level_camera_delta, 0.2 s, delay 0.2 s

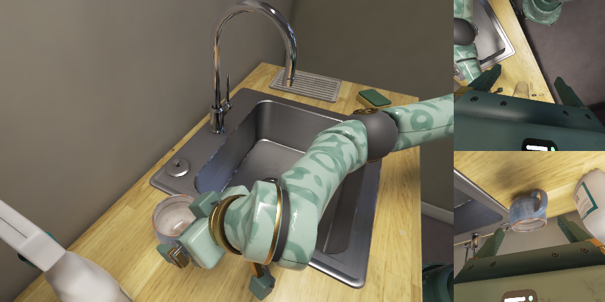R -61 376 209, -53 74 41, -63 -1 -78, 110. L 319 110 89, 0 100 0, 38 0 -92, 110. Camera 649, 0 70 72, 100 0 0

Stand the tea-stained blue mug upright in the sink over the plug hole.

R475543522500503500500 L500500500
